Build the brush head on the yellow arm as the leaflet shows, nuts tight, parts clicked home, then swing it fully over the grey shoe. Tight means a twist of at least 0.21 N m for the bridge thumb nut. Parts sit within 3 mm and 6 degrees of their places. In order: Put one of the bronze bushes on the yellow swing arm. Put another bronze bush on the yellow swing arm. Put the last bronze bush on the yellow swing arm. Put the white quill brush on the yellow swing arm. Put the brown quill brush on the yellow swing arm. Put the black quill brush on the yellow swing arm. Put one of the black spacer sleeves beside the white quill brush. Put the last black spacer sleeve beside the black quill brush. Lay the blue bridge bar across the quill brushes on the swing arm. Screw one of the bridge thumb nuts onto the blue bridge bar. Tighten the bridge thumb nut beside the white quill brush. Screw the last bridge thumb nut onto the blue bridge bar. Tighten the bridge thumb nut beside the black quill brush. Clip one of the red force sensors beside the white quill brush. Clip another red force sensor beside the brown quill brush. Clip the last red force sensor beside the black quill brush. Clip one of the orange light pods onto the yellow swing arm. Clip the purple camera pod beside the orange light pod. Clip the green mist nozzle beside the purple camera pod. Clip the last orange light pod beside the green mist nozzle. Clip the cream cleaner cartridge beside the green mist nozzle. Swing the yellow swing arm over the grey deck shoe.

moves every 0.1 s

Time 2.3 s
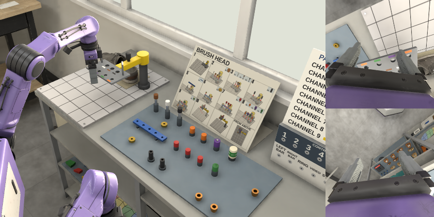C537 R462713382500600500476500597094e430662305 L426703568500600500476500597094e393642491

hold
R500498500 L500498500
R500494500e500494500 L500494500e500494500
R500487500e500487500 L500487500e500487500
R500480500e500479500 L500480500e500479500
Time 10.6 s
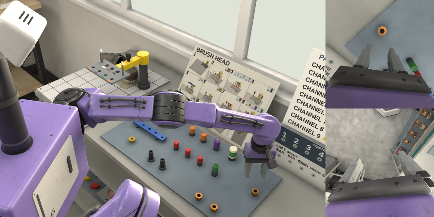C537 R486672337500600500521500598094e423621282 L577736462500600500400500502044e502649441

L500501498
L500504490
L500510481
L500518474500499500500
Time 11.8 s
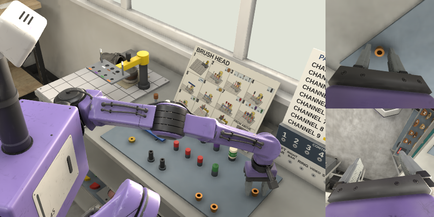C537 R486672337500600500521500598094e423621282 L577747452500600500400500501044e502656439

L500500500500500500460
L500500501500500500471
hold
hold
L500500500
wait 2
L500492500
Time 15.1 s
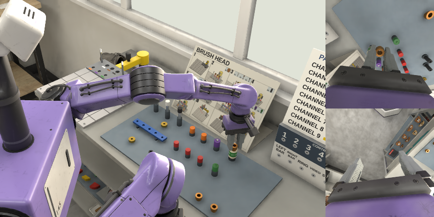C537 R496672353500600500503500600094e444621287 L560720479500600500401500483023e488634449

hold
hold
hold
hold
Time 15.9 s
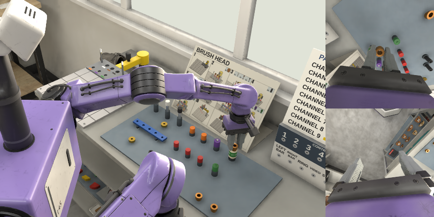C537 R496672353500600500503500600094e444621287 L561720479500600500401500483023e488634449

L485494513500496500500e495486503
L474489524500494500500e489475506
L465485532500494500500
L457483539500494501500
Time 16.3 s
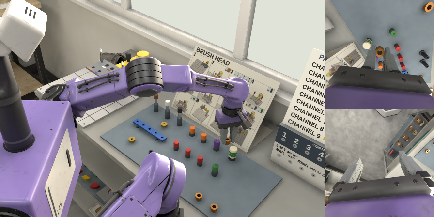C537 R496672353500600500503500600094e444621287 L553717486501600500403501477023e485627451

L453481542500494501500
L451481543500494501500
L451481544500494501500
L451481544500494501500e484478510
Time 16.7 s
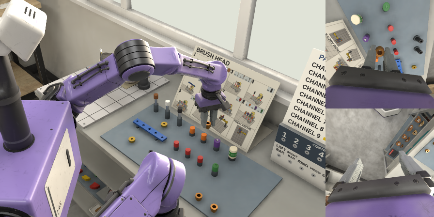C537 R496672353500600500503500600094e444621287 L537710501501600500404500470023e479617454

L451480545500494501500e485481511
L451480545500494501500
L451481545501494501500
L452481544501494500500
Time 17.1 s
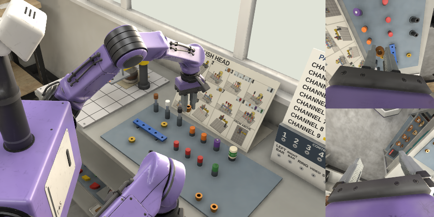C537 R496672353500600500503500600094e444621287 L519704517500600500407500464023e473610459

L452481544500493500500
L451480545500493500500
L451480545500493501500e491492518
L451481545500494501500e493494518
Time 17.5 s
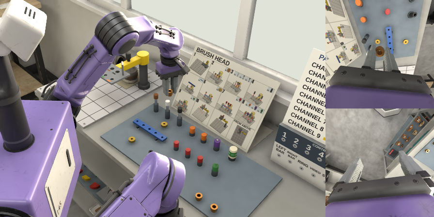C537 R496672353500600500503500600094e444621287 L505698531501600499410501457023e468605466

L452481544501494501500e492495520
L452481544501494501500e488494524
L452480545501494501500e487494527
L451480545500494500500e486496529
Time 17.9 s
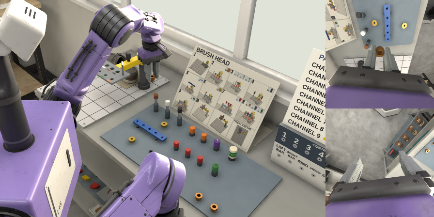C537 R496672353500600500503500600094e444621287 L486690548500600500414500450023e464603474

L451480545500494500500
L451482544500494500500
L452482544501494501500
L451486544501494501500
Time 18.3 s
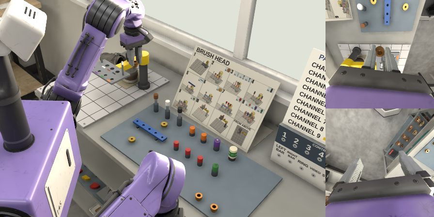C537 R496672353500600500503500600094e444621287 L468683564501600499418500443023e458602485

L451491545501494501500
L451501545500494500500
L452511545500494500500
L454522543501494500500e489521542
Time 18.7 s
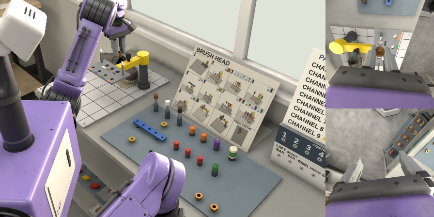C537 R496672353500600500503500600094e444621287 L451682580500600499422500437023e451604499

L458530539501494501500e492525539
L467534531501494501500e494524533
L476534522501494500500e494521526
L487529513501495500500
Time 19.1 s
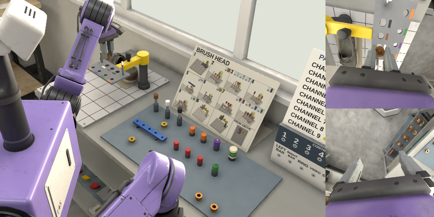C537 R496672353500600500503500600094e444621287 L438694591500600499427499432023e448613512

L494521506501496500500
L498512502
hold
hold
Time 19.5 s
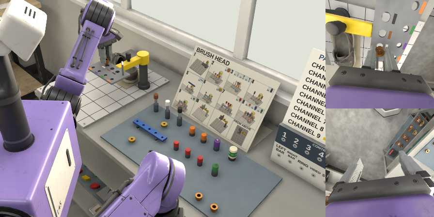C537 R496672353500600500503500600094e444621287 L436699593500600500429500429023e447616515

hold
L501500499
L501501499
L502503499
L501504499
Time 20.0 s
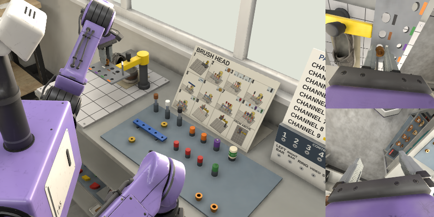C537 R496672353500600500503500600094e444621287 L437700593500600500429500429023e448616515

L501505500
L500505500
L500506500
L500506500
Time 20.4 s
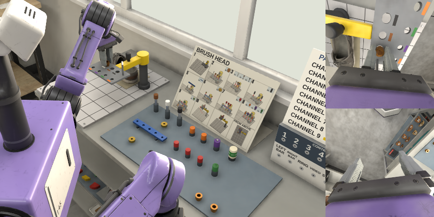C537 R496672353500600500503500600094e444621287 L437702593500600499429500429023e448616515

L500506500
L500506500
L500505499
hold
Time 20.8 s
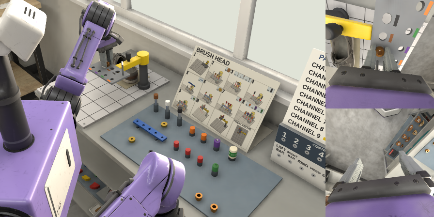C537 R496672353500600500503500600094e444621287 L437704593500600500429500429023e448617516

L500503499500500500500
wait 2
L500502500
L500501500500500500513
hold
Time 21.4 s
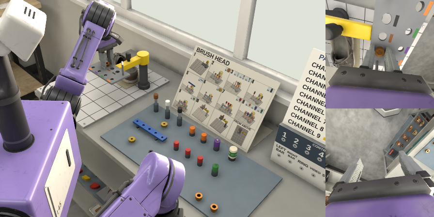C537 R496672353500600500503500600094e444621287 L437704593500600500429500429036e448617516

hold
hold
L500497499
L500489499
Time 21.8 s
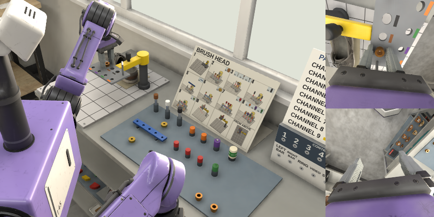C537 R496672353500600500503500600094e444621287 L437704593500600500429500429036e448617515

L502479496500501500509
L508468487500502500500
L515461476500503500500
L523460464500503500500
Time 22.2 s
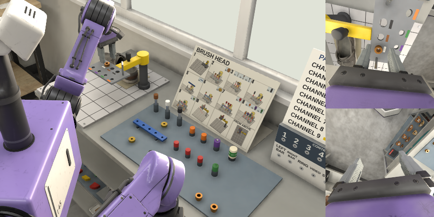C537 R496672353500600500503500600094e444621287 L439694589500600501428500431045e449611510

L529465455499503500500
L533474448499504500500
L534484445499504500500e518481447
L535496444499504500500
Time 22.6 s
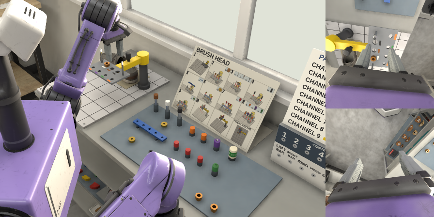C537 R496672353500600500503500600094e444621287 L450684572500600501425501434045e454602492

L535507444499503500500
L535516445499503500500
L535522446499504500500
L534525446499504500500
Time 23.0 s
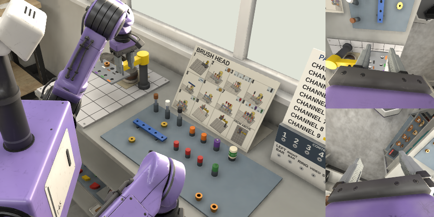C537 R496672353500600500503500600094e444621287 L463688553500600501422501437045e460600475

L534526447499504500500e512504461
L533526447499504500500e511506461
L533526447499504500500
L533527447499503500500
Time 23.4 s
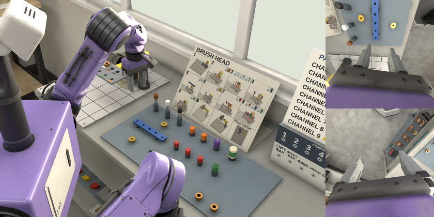C537 R496672353500600500503500600094e444621287 L473696537500600501420500441045e464602461

L533527447499503500500
L533527447499503500500
L534526447499504499500e497502477
L534526447499504499500e491496488
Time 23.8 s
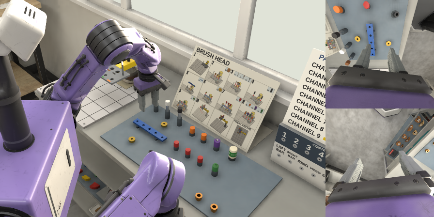C537 R496672353500600500503500600094e444621287 L486707516499600500417500444045e465604450

L534526447500504499500e488492498
L534526447500504499500e492494502
L534526447499504499500e498498503
L535526447499504499500e503501505
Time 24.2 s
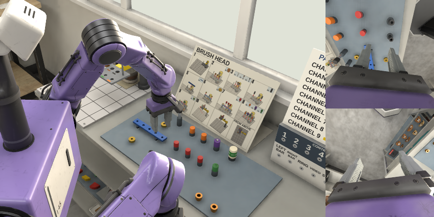C537 R496672353500600500503500600094e444620287 L498716498499600501414500448045e462603448

L535526447499503499500e507505504
L535526447499503499500e511508503
L535526447499503499500e515511501
L535525447499504499500e518514498
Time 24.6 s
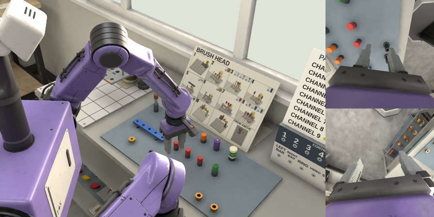C537 R496672353500600500503500600094e444621287 L510725479499600501412500452045e466605449

L534525447499504499500e519516498
L531523452499504499500e519517500
L527520458499503499500e517517499
L521515468499503499500e513513500
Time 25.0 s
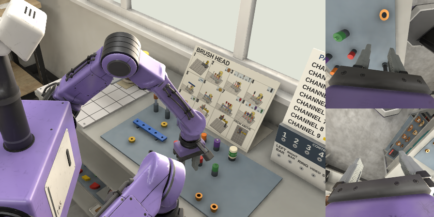C537 R496672353500600500503500600094e444621287 L519733464499600501410500456045e473611447

L515511477499503499500e510510502
L509506487e506505504
L504502495500502500500e503502503
L501500499500501500500
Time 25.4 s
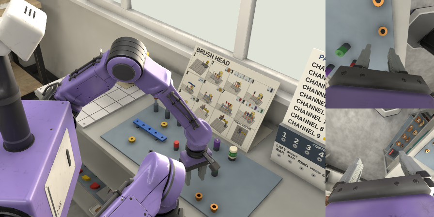C537 R496672353500600500503500600094e444621287 L525737456500600500409500458045e475614448

hold
hold
L504505491
L508510482e506510494
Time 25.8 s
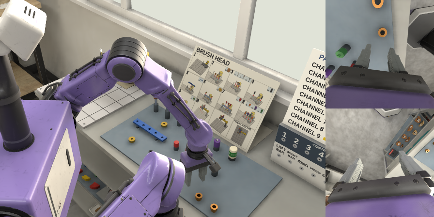C537 R496672353500600500503500600094e444621287 L525737455500600500409500459045e475614448

L510518476e511516494
L510523476e513520494
L507524483
L504520491
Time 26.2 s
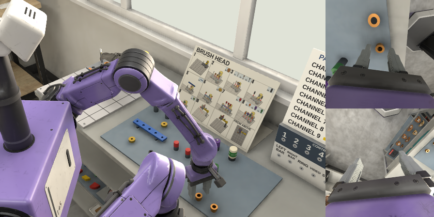C537 R496672353500600500503500600094e444621287 L529745448500600500409500459045e480621445

L501512497
L500506500
hold
hold
hold
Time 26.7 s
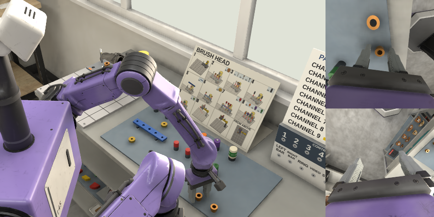C537 R496672353500600500503500600094e444621287 L529747447500600500409500459045e481623445

L500500500500500500460
L500500500500500500460
L500500500500500500473
L500500500
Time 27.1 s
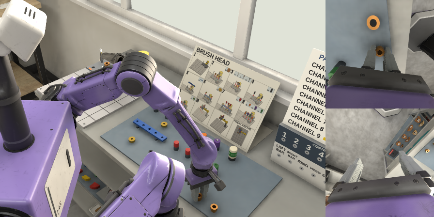C537 R496672353500600500503500600094e444621287 L529747447500600500409500459023e481623445

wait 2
L499491501
L497483504
L491477515500498500500
L483476527500497500500
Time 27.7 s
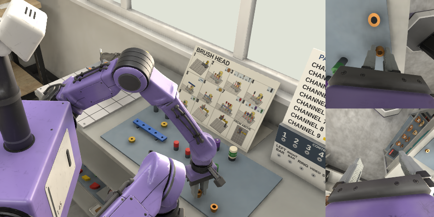C537 R496672353500600500503500600094e444621287 L528743449500600500409500458023e479619446

L476474540500497500500
L471472548500497500500
L468471552500497501500
L467471553500497501500
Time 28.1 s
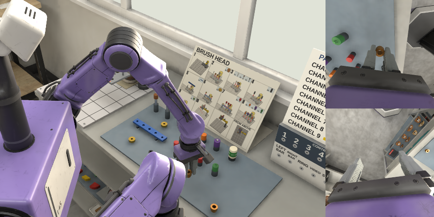C537 R496672353500600500503500600094e444621287 L520735462501600500411501455023e471609455

L466471552500496501500
L467471553
L467472553501497501500
L467472554501497501500
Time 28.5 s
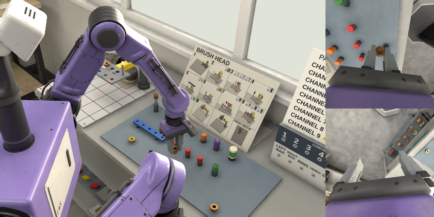C537 R496672353500600500503500600094e444621287 L508724480501600499412500452023e461600465

L467472554501496501500
L467472554501496501500
L467472554500496501500
L466472554500497501500
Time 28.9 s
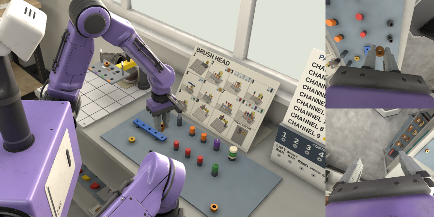C537 R496672353500600500503500600094e444621287 L496713501501600499415500448023e449594471

L466473554501497501500e481493503
L466473554501497501500e492496493
L467472554501496501500e502499489
L468471554e508501492
